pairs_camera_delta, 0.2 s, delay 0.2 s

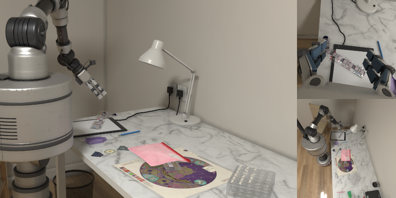R -253 -32 2031, 61 69 39, 31 24 -92, 106. Camera 631, 2 -97 -24

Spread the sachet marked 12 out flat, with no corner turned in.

position x=-41 y=-1 z=-78 rotation rx=+0.1 ry=+7.5 rz=-0.2 grip=+14
